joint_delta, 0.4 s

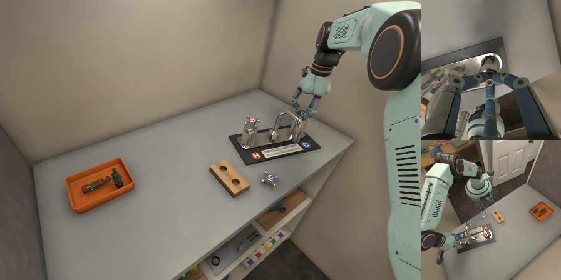R joints 46 33 65 8 74 106, 417 -416 103, 0 0 -100, -89 -45 0, 11, tips 0 -15 146, 10 6 146, -12 6 146. Torso joints 166. Base. Camera 122 237 490, 60 -48 -64, -59 -80 5

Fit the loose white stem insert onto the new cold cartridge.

R503482470499548504509t500494500i507504500m495503500 B500500500
